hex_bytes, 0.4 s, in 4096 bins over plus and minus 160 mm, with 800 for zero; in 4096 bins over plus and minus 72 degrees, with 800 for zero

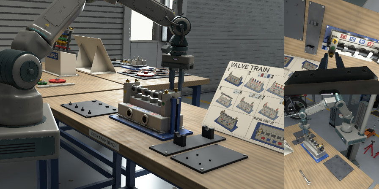R 137 245 1297, 0 100 0, -85 0 52, 23. Base. Camera 1244, 1 21 98, 100 -4 0

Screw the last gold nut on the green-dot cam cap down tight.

80B7F87F98017F974FCA5800800800
